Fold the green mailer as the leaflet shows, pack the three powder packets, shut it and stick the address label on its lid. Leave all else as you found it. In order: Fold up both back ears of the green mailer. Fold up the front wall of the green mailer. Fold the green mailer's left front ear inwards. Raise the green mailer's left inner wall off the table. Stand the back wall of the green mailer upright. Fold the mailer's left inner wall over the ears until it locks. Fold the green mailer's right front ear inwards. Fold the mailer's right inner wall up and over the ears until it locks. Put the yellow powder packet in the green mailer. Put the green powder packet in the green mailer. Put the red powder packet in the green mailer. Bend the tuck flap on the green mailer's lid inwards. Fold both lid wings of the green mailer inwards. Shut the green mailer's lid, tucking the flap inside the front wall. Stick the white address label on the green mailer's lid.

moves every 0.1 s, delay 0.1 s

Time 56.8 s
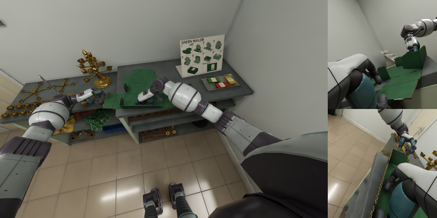C556 R465673378497600504400497501034t526519633i525591635m508554593e583628315 L383668392562574527439567457015t524467633i526416635m509446593e372607276

Rt503495500 L510521504
L512515503
L513508502
L511501502
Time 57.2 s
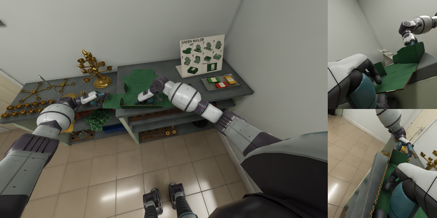C556 R464673378498600504400497501034t526518633i525591635m508554593e583627315 L387675392562574527439567457015t524467633i526416635m509446593e377610279

L506489502
Rt503495500 L501479502500500500500
L500471503500500504500e477492478
L504470502500500508500e473489474
